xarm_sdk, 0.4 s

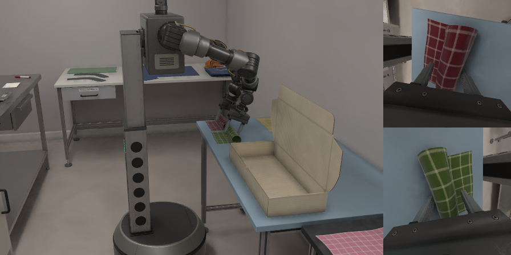R 411 -88 33, -37 3 -93, -93 4 37, 65. L 419 113 33, -38 1 -93, 93 -3 -38, 63. Base. Camera -221 -1989 776, 20 92 -34, 98 -21 -1
right.set_servo_cartesian([411.3, -87.7, 33.2, 158.0, 0.6, -92.5])
right.set_gripper_position(500)
left.set_servo_cartesian([419.2, 113.5, 33.3, -157.8, 0.2, 87.9])
left.set_gripper_position(483)
base.move(0.0, 0.0, 0.0)

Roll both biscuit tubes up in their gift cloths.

right.set_servo_cartesian([413.1, -88.2, 33.1, 157.8, 0.4, -92.5])
right.set_gripper_position(454)
left.set_servo_cartesian([421.5, 113.7, 33.0, -158.0, -0.2, 87.9])
left.set_gripper_position(448)
base.move(0.2, 0.0, 0.0)
